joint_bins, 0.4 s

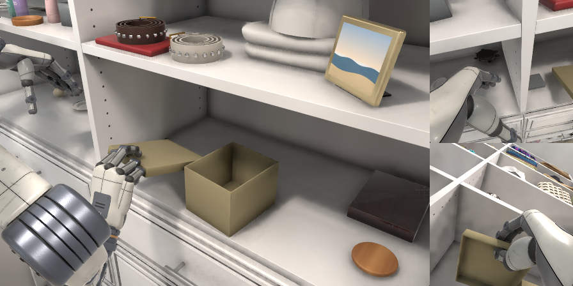R joints 14 84 -85 117 67 103 -29, 323 -265 119, 96 25 9, -9 -2 100, 0, tips 16 40 122, 23 54 124, 6 54 123, -10 42 56, -22 42 51. L joints 102 29 -73 144 67 -97 131, 319 -28 181, 9 -46 -88, -99 -15 -3, 96, tips 15 12 123, 21 -106 124, 4 -106 125, -13 -107 122, -28 -104 102. Torso joints 670. Camera -56 -760 481, 69 54 -48, 62 -79 0

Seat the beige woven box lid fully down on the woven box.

135 177 140 128 156 132 177 0 128 129 128 128 127 128 128 128 128 127 129 127 128 128 128 128 128 128 128 128 128 128 255 128 128 128 128 128 128 128 128 128 128 128 128 128 128 128 128
